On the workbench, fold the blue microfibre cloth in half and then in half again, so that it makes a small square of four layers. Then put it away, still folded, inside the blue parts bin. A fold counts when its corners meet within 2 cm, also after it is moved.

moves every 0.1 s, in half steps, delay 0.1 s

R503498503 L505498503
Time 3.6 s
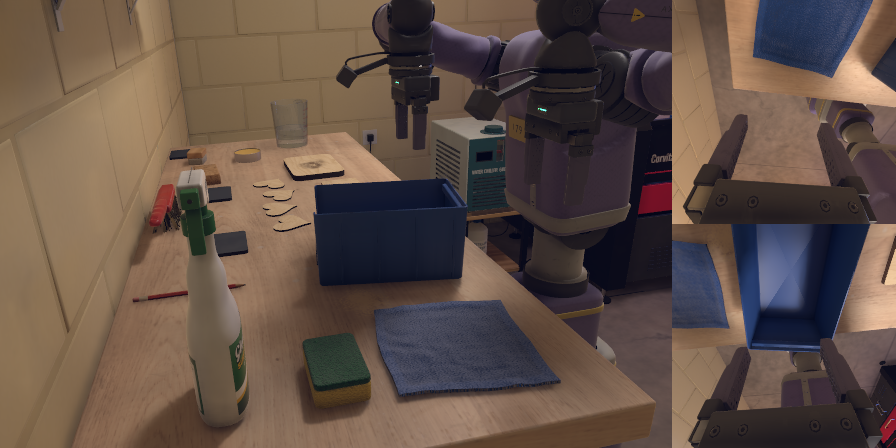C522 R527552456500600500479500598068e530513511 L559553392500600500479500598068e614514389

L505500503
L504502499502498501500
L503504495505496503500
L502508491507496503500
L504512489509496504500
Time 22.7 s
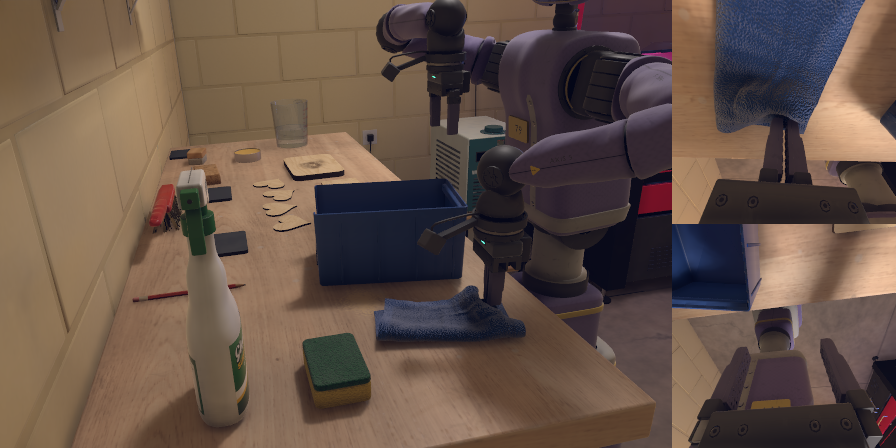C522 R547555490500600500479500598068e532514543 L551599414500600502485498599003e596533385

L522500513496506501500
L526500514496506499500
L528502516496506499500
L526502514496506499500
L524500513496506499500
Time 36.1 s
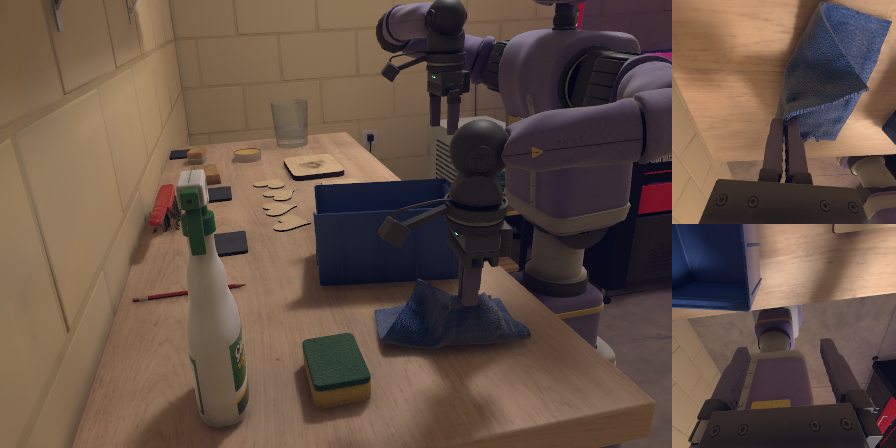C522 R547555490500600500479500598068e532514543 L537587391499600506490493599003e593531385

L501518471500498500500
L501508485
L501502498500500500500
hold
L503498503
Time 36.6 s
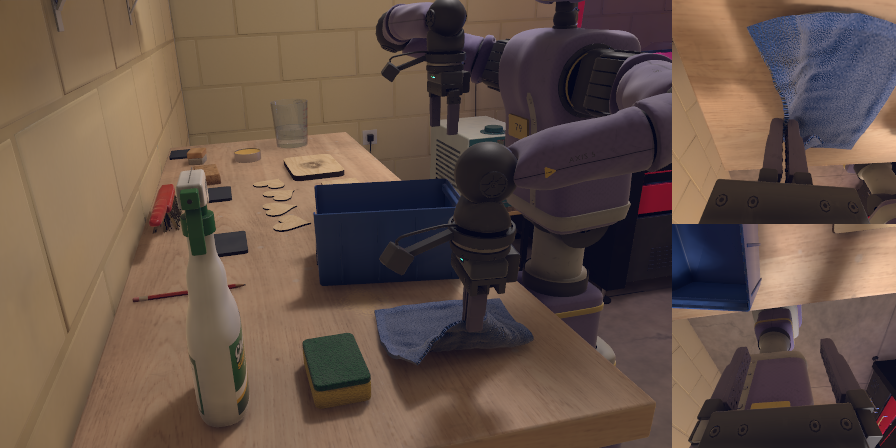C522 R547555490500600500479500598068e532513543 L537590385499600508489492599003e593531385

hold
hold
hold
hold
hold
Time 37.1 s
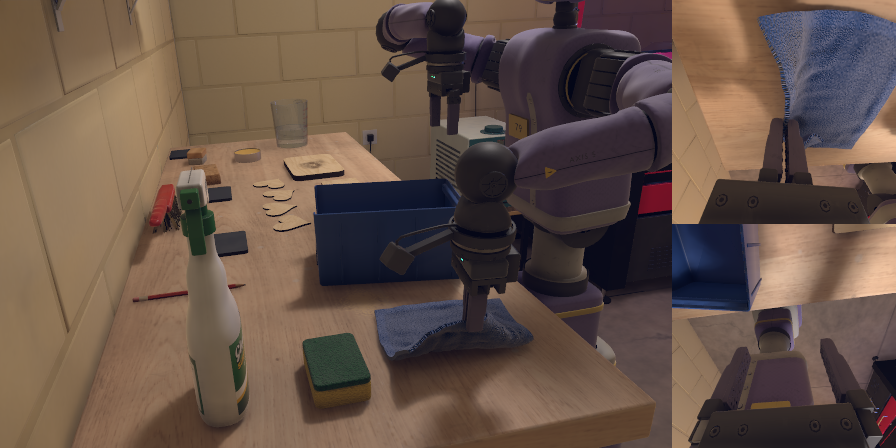C522 R547555490500600500479500598068e532513543 L537590385499600508489492599003e593531385

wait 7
L504508491504504501500
L503520479511506502500
L503532470515508501500
L503538470517508502500
L503536477515506503500
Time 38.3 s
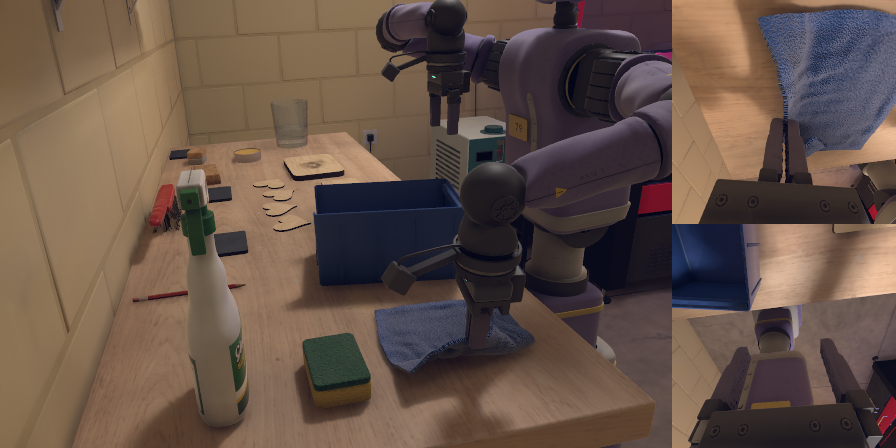C522 R547555490500600500479500598068e532513543 L537596380499599517494483598003e590534386

L503528485513502501500
L503514495
hold
hold
hold
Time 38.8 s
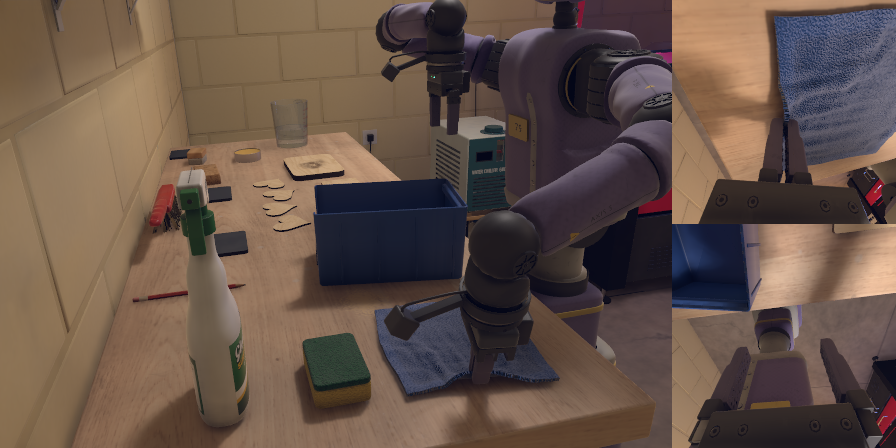C522 R547555490500600500479500598068e532513543 L537601376499597524496476597003e587536387

hold
L502486508496504501500
L499472513492508500500
L497460521488510501500
L495452530486512501500
L495454538487512499500
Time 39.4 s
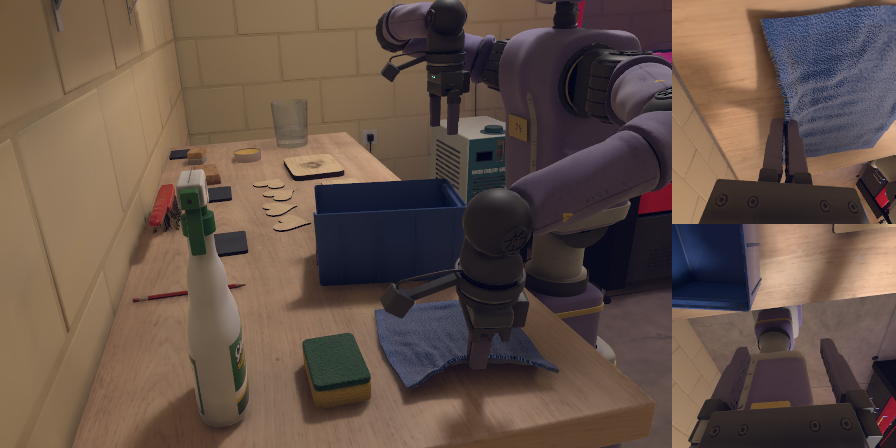C522 R547555490500600500479500598068e532513543 L536596379499598519501481598003e589534386

L494460545489510498500
L493464549490508500500
L493466551492508502500
Re500504498 L495472542494506501500e488484503
L497480531496504501500
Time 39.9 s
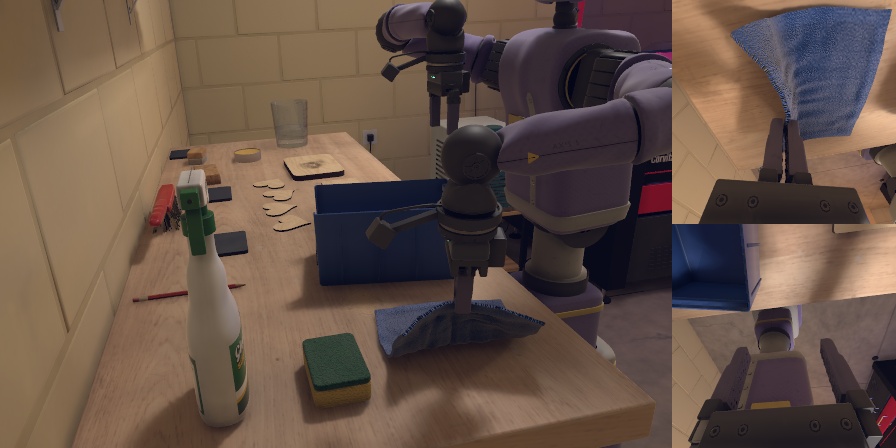C522 R546555490500600500479500598068e532513543 L534586390500600508510492599003e590530386

L500490518
L502496508
L502498501500500500500
hold
hold
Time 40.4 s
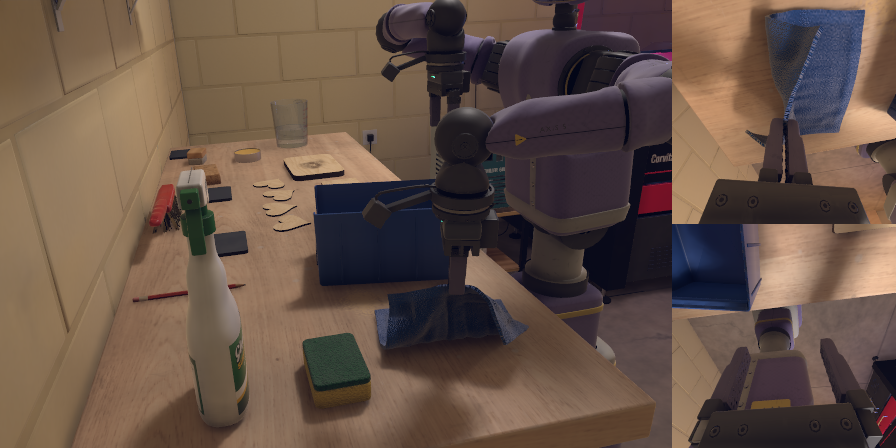C522 R547555490500600500479500598068e532514543 L534583394500600506512494599003e590528386

hold
hold
hold
hold
hold
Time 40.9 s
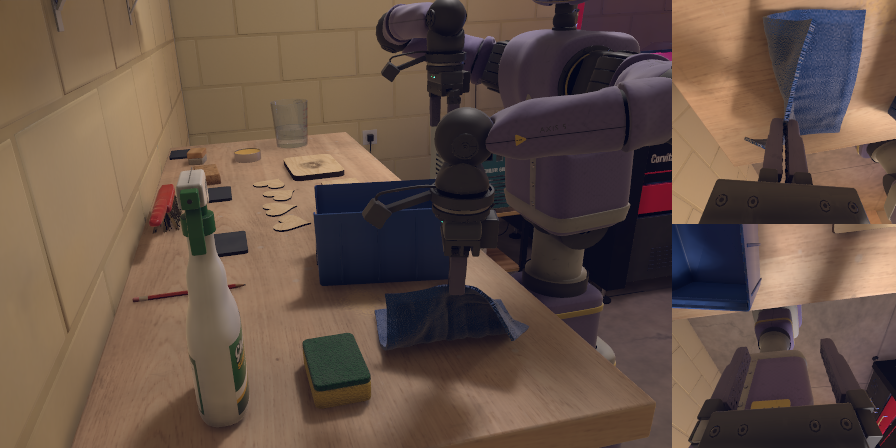C522 R547555490500600500479500598068e532514543 L534583394500600506512494599003e590528386

hold
hold
hold
hold
hold
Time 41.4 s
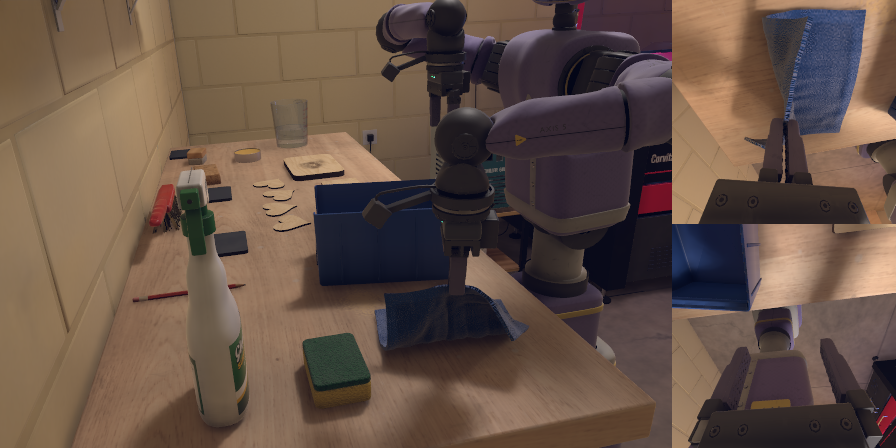C522 R547555490500600500479500598068e532514543 L534583394500600506511494599003e590528386

hold
hold
hold
hold
hold
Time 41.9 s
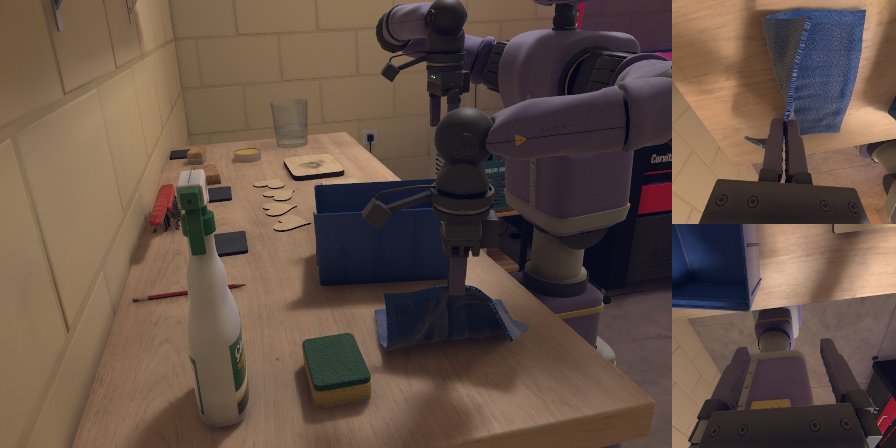C522 R547555490500600500479500598068e532514543 L534583394500600506511494599003e590528386

hold
hold
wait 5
L503498503502496500500
L504498501504490499500
L506498499506484501500
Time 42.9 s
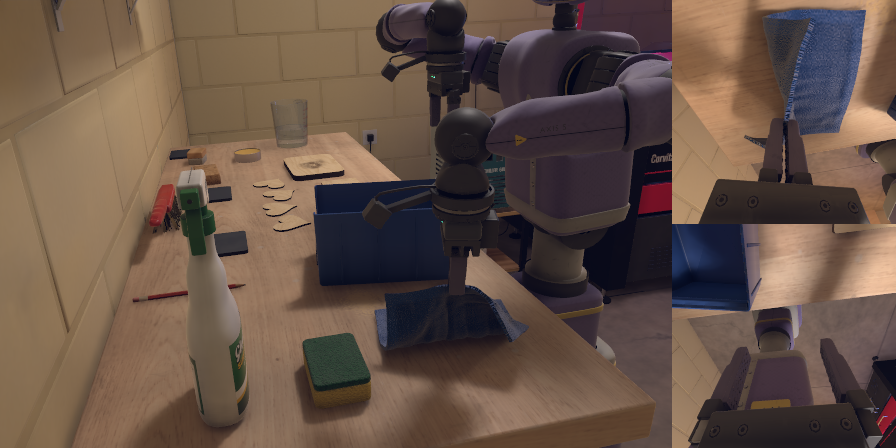C522 R547555490500600500479500598068e532514543 L534583394500600507510493599003e590528386

L508500498511478502500
L508500500511476502500
L508498500510478500500
L506498501508482500500
L504498501504488499500
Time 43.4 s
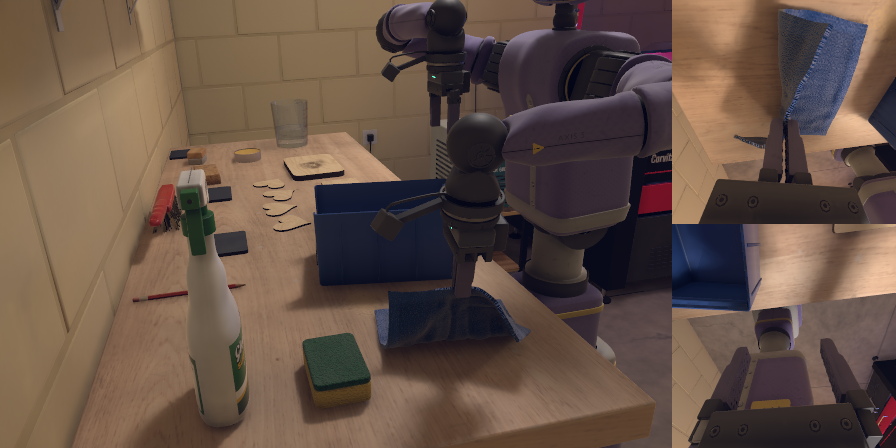C522 R547555490500600500479500598068e532514543 L535584393498599516490484598003e593530385

L504498501502494500500
hold
hold
hold
hold
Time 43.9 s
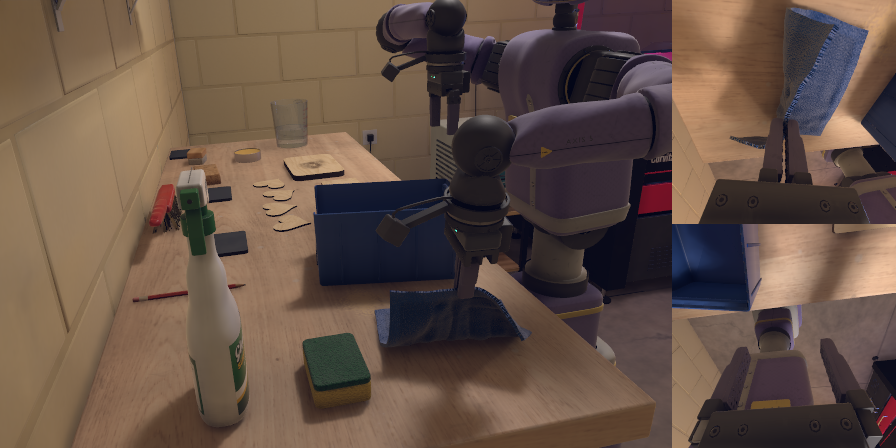C522 R547555490500600500479500598068e532514543 L536584393497598517486482597003e593530385

hold
hold
hold
L500498516498498500500
L499498533496498499500
L499502548494498499500
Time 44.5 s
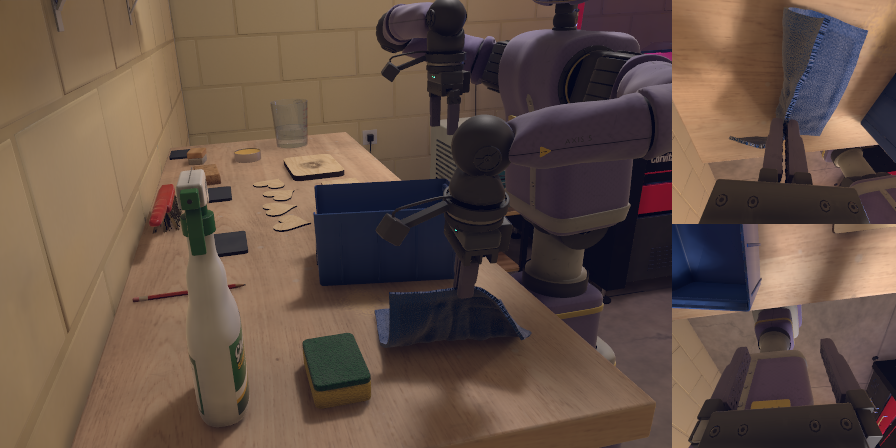C522 R547555490500600500479500598068e532514543 L535584394497599517485483597003e593530385

L499508556494498499500
L499514558493498497500
L500520553491500498500
L500518543494500499500
L501512531496500499500
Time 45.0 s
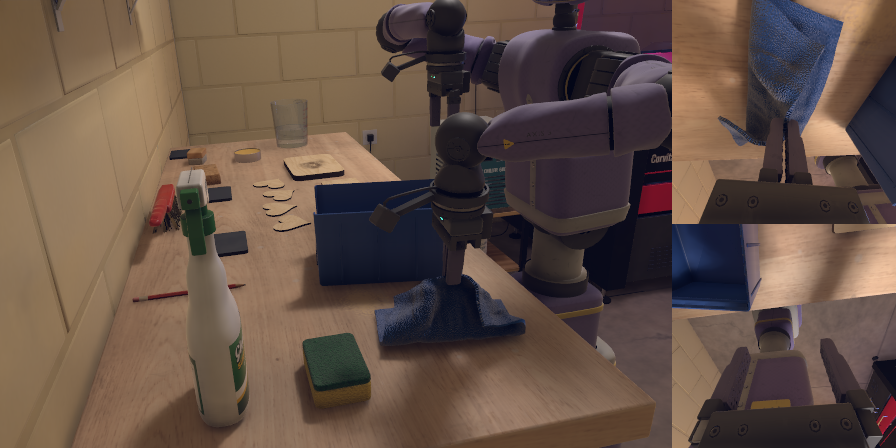C522 R546555490500600500479500598068e532514543 L535588409498600509484491598003e588530387

L502506516
hold
hold
hold
hold
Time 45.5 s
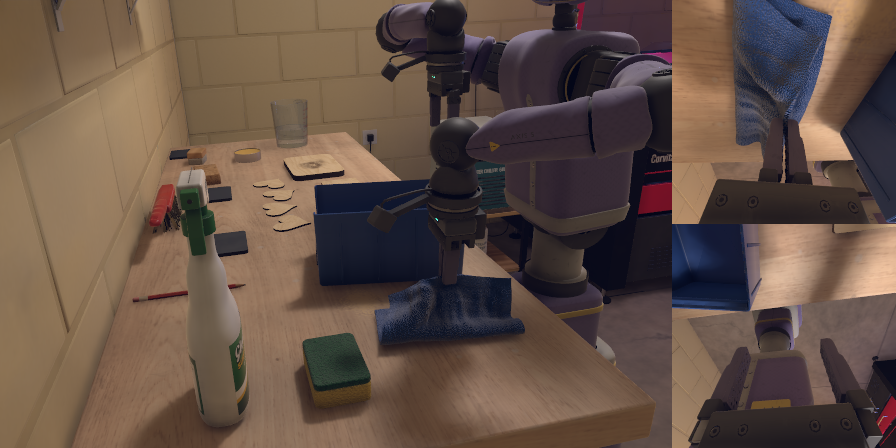C522 R547555490500600500479500598068e532514543 L535589411499600508484492598003e586530387

hold
hold
hold
hold
L503508512496502501500e485494508
L503516520490504500500
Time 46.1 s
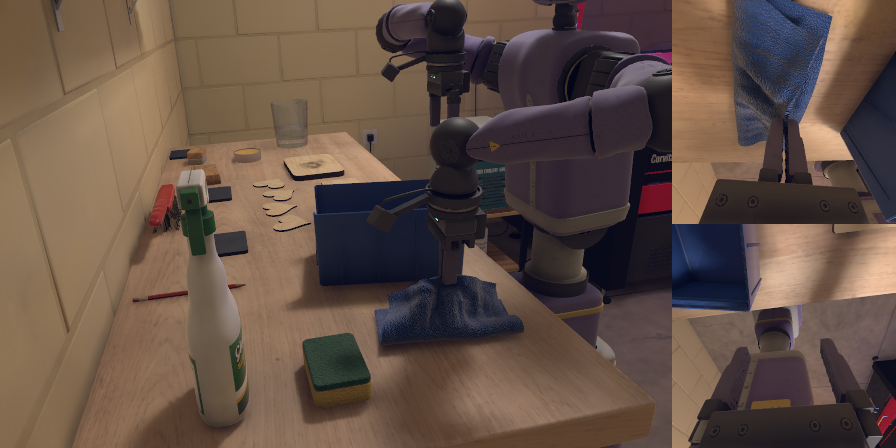C522 R547555490500600500479500598068e532513543 L535589411499600507484493598003e586529387

L502524524485508499500
L501528529485508497500
L502528526485508497500
L503526522485508499500
L504522516487506499500
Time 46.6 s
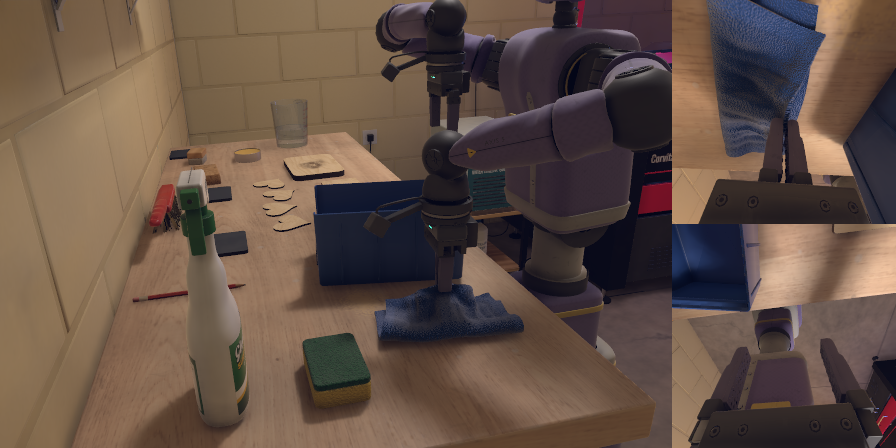C522 R546555490500600500479500598068e532513543 L535597418500600494491506599003e577530390

L503516512492506500500
L502508508
hold
hold
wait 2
L502498501498500500515
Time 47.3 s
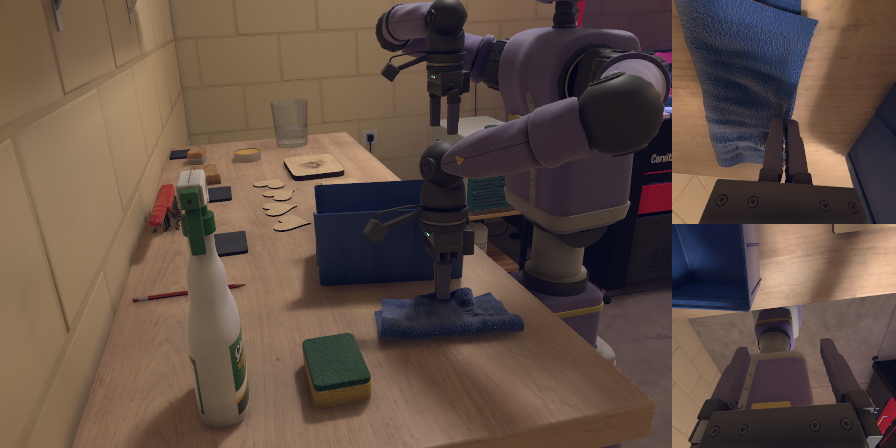C522 R547555490500600500479500598068e532513543 L535600420500599489494511599003e575531392

hold
hold
hold
hold
hold
L502498501500500500510
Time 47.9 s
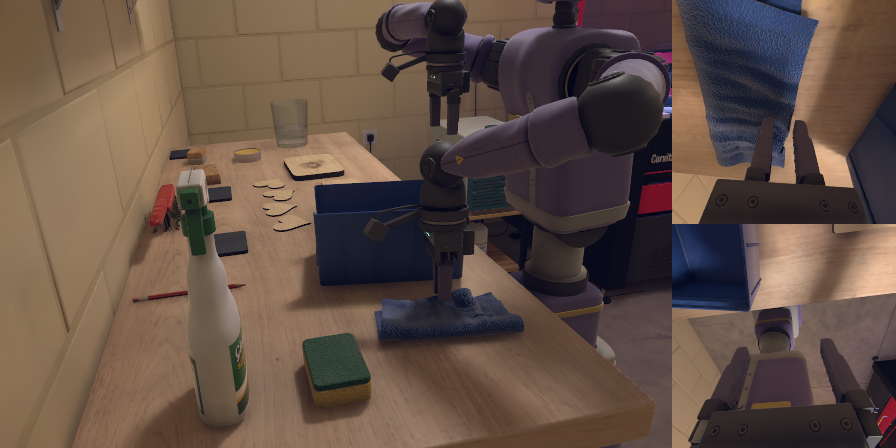C522 R546555490500600500479500598068e532513543 L535600420500599488494512599018e574531392

hold
hold
hold
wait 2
L503480505500500498500
L512464509501500498500
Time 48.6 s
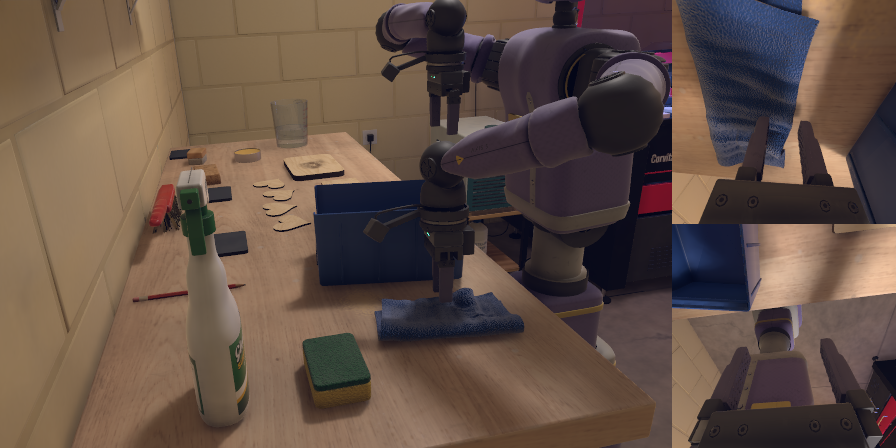C522 R546555490500600500479500598068e532513543 L535599420500599488494512599028e575531392

L538472514507498496500
L563486516512494491497
L573500516514494489500
L569512515512496491500
L548526511507498494500e517510494
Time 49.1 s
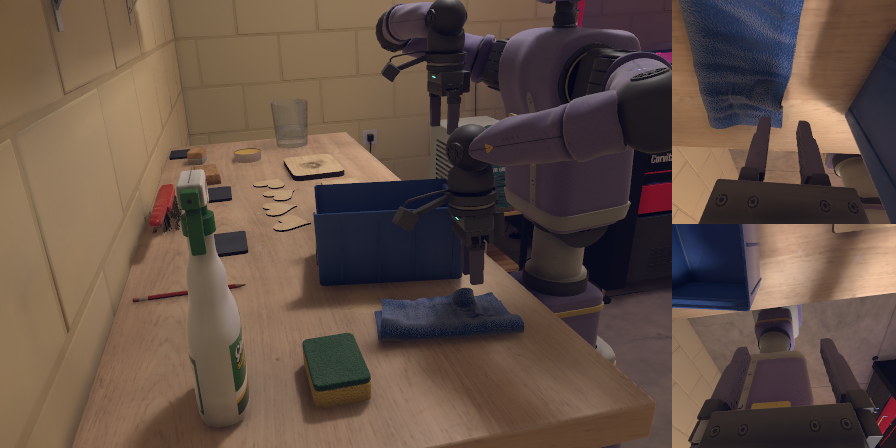C522 R547555490500600500479500598068e532513543 L550596423507600498491502600025e585531387

L524536507503498497500e498508500
L509534504
L504526501500500498497
L504514499
L501504498500500500497
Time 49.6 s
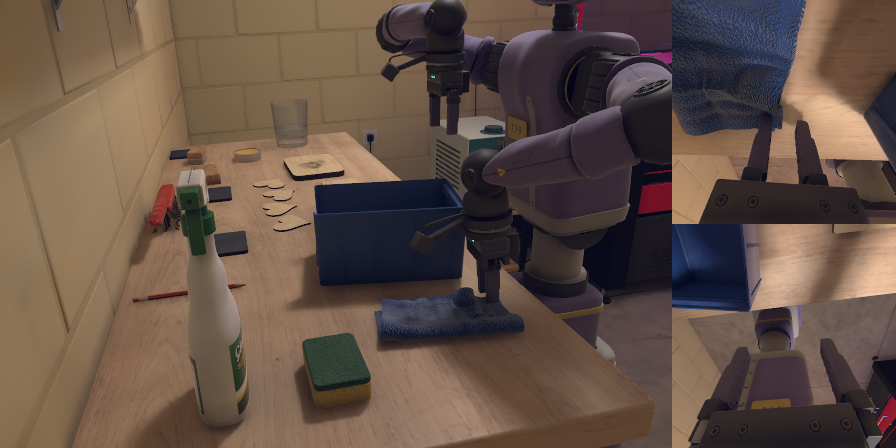C522 R546555490500600500479500598068e532514543 L553603423509600499491501600022e584533387

L503500497
L503500495500500500497
L501500496
L501500496500500500497
L503500495
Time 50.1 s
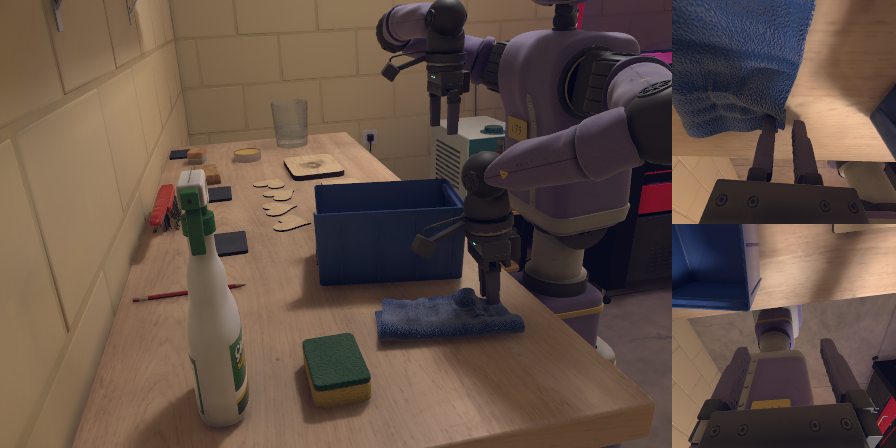C522 R547555490500600500479500598068e532514543 L553603422509600500491501600013e586533387

L503500495500500500497
hold
L502500501500500500497
hold
hold
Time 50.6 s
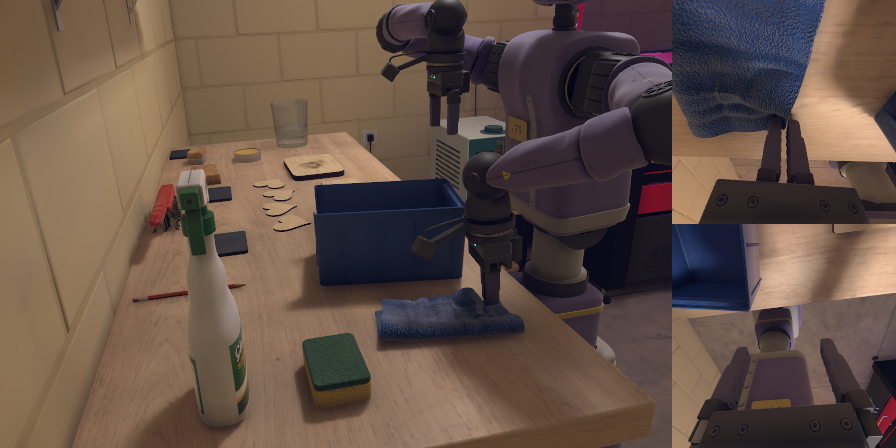C522 R547555490500600500479500598068e532514543 L553603421509600500490501600005e586533387

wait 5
L509494502
L515490503
L519488502500500502497
L517488502
L511492504
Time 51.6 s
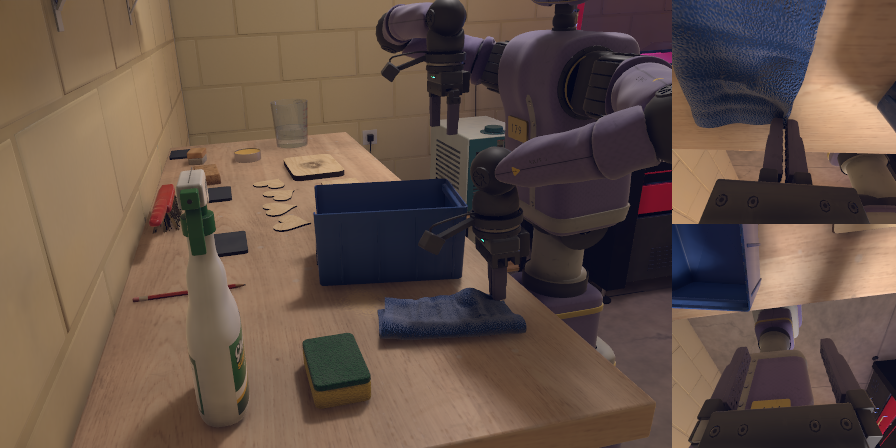C522 R547555490500600500479500598068e532514543 L556601421508600500491501600003e590533386

L505496503498500499507
hold
L500498502500500500500
hold
hold
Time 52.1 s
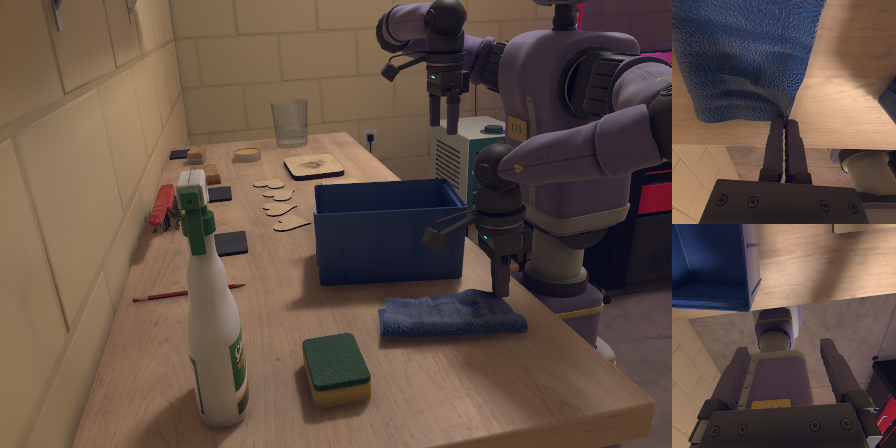C522 R546555490500600500479500598068e532514543 L556601421509600500491501600003e590533386

L502502501500500500515
L502504501500500500525
hold
L501500504
hold
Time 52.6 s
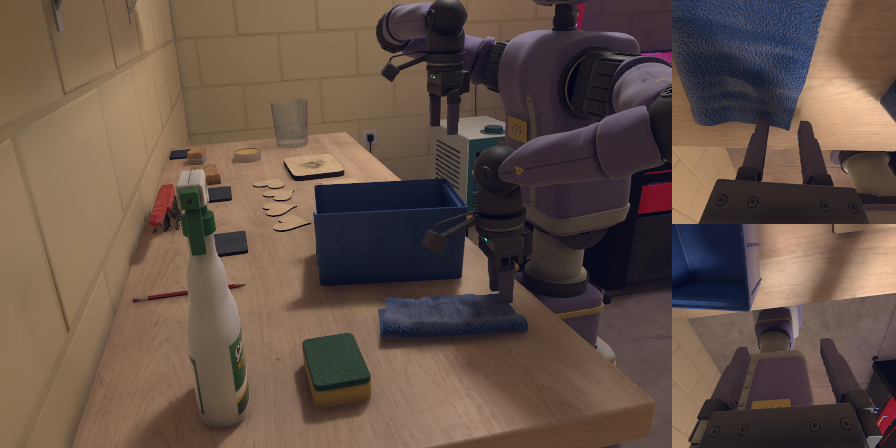C522 R547555490500600500479500598068e532514543 L556602421509600500491501600028e590533386

hold
L502498501
hold
L502496501
L501480504
L499462506500498500500
L489448507500490498500
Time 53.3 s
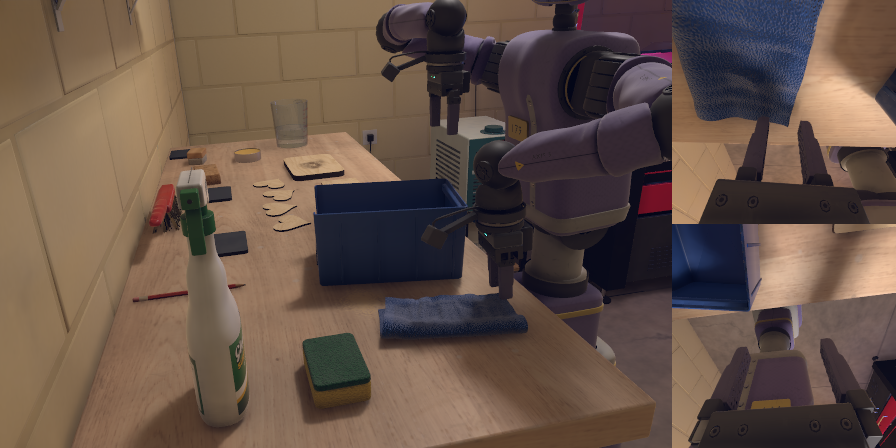C522 R547555490500600500479500598068e532514543 L556599421509600500490501600028e591533386

L478440503499480496500
L471450499499470494500
L466464496499466494500
L464474494499464494500
L466480494499464494500e468482512
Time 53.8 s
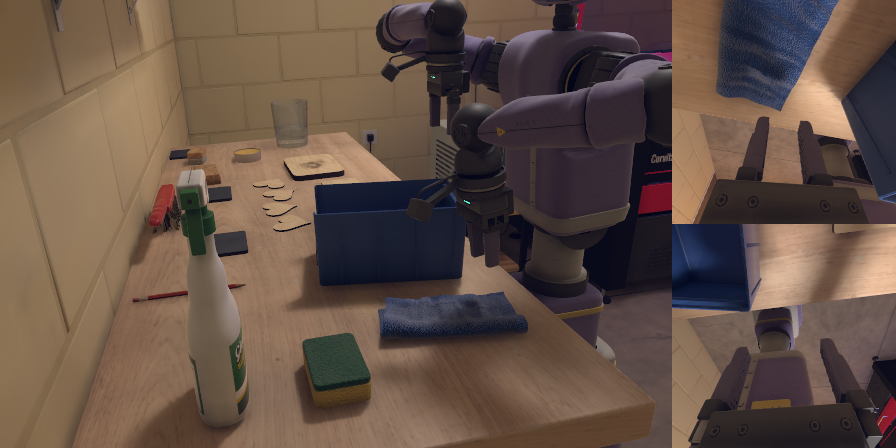C522 R546555490500600500479500598068e532514543 L547586420513599502464503593028e586528387

L468486493499464494500
L466490494499464496500
L466494494499464496500
L466496494499464494500
L468498493499466494500
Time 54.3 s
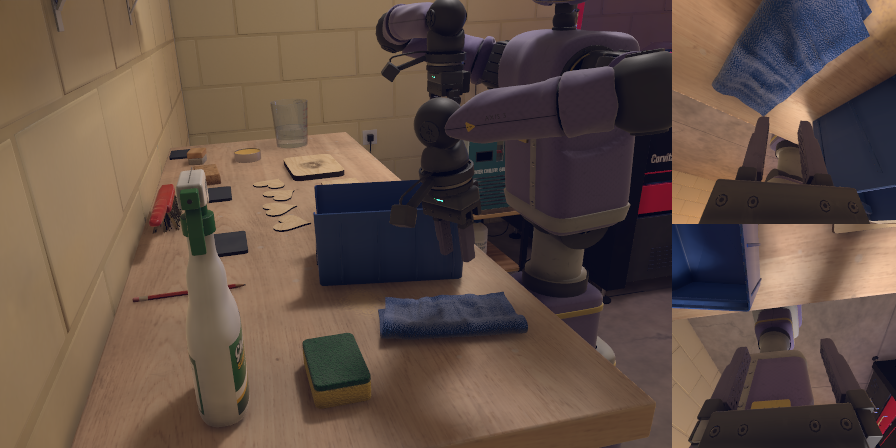C522 R547555490500600500479500598068e532513543 L538584418517598506437506577028e580525389

L468498493499466496500
L468498493499464496500
L468498493499464494500
L466498494499464494500
L466500494499466496500
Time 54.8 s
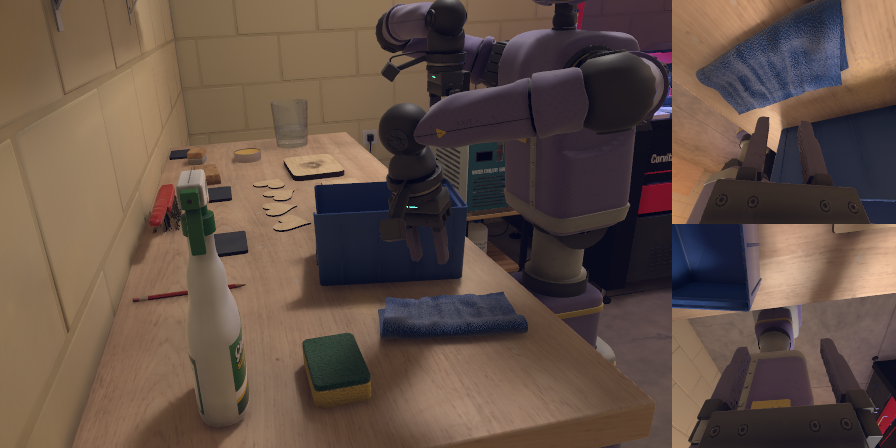C522 R547555490500600500479500598068e532513543 L528583416521597512413512548028e571526394

L466502494499466496500
L468504493499464494500
L468512493499464494500
L466522494497466497500
L468534495497466497500
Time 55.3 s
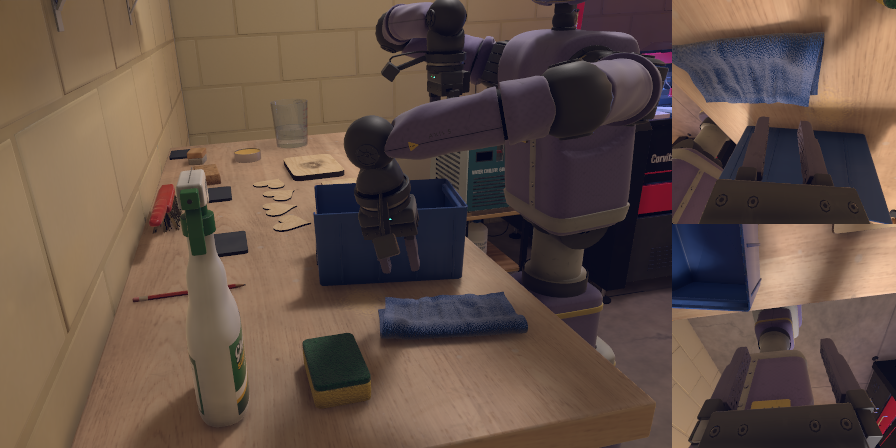C522 R546555490500600500479500598068e532513543 L517587413521596519403518517028e563529400

L472542494499468496500
L479536497499478496500
L487526499498486499500
L496512501498492500500
hold
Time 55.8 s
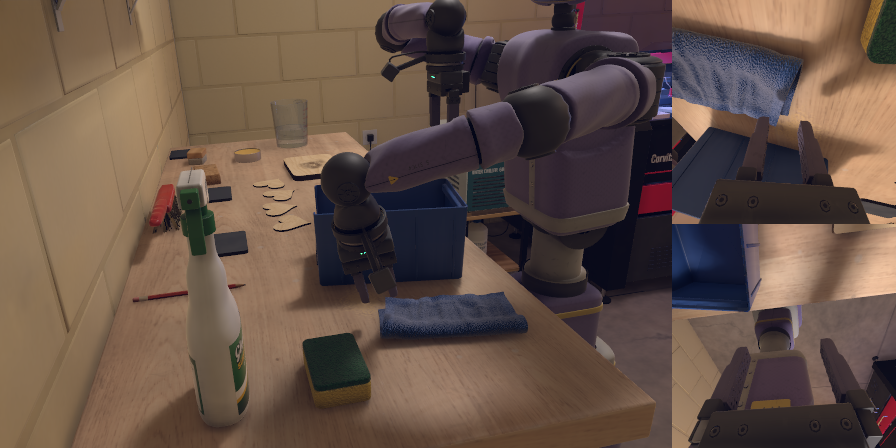C522 R546555490500600500479500598068e532513543 L511595412520596522402521498028e557535405

hold
hold
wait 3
L507498503
hold
hold
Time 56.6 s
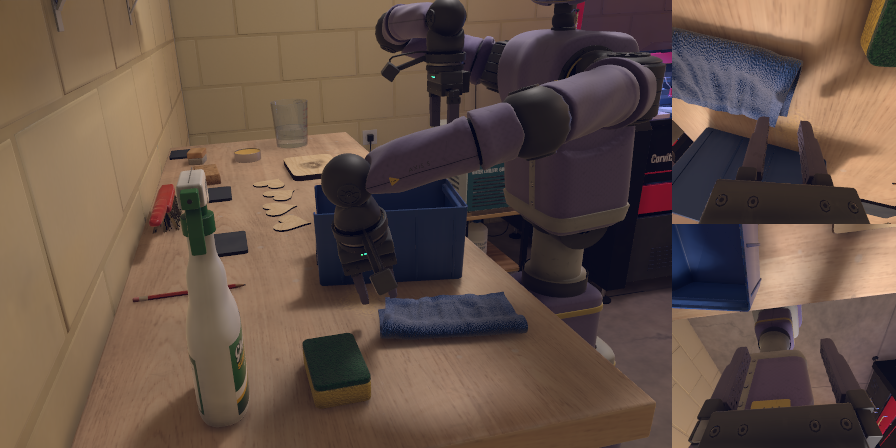C522 R546555490500600500479500598068e532513543 L512595412519596522402520498028e557535405

hold
L508510508e492500508
L512522516e493506506
L509526514
L506526509
L505524505
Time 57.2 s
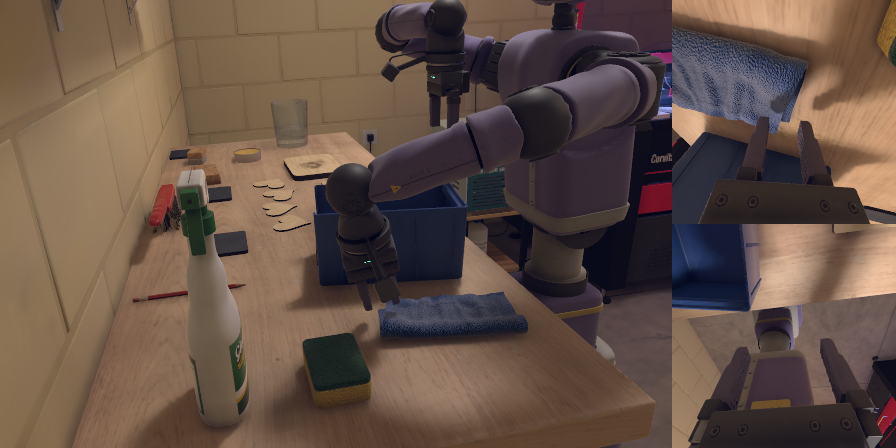C522 R547555490500600500479500598068e532513543 L513600414520596522402521498028e557537405

L505520503500500500497
L507512503
L509504504
L513504503500500500497
L515504503
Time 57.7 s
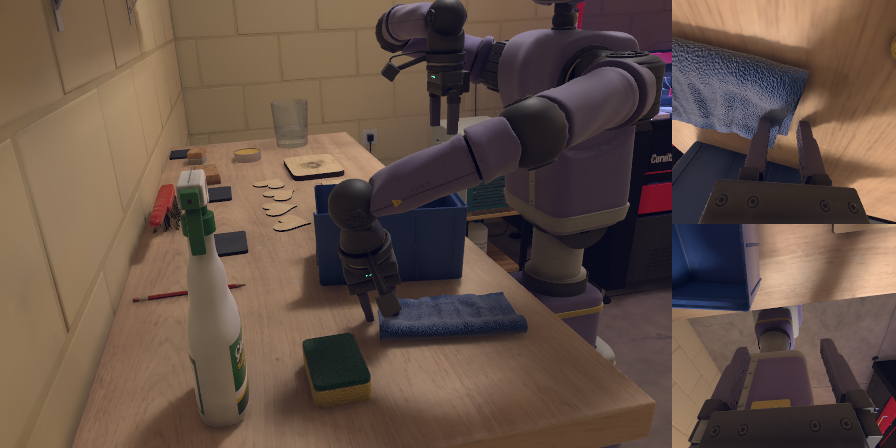C522 R546555490500600500479500598068e532513543 L513604414519596522402520498024e558538405

L517502502500500498497
L519502504
L517500502500500498497
L513500503
L509500502500500498497
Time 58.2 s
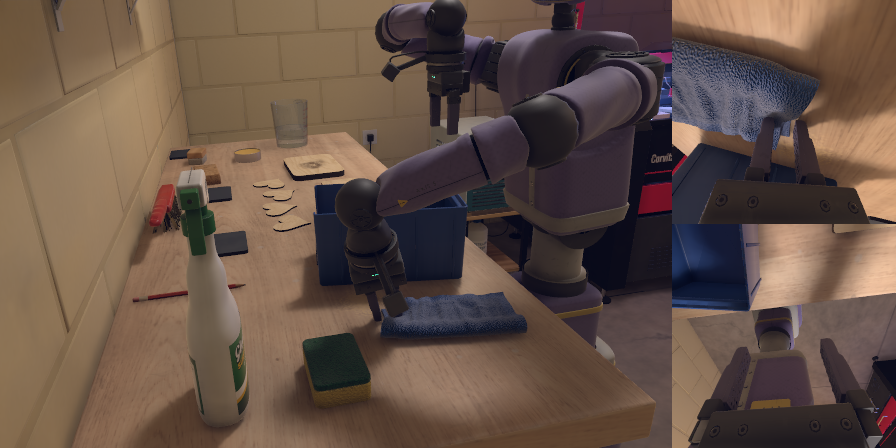C522 R547555490500600500479500598068e532513543 L515604414519596521402520498018e559537403

hold
L504500501500500500497
hold
L503500503500500500497
hold
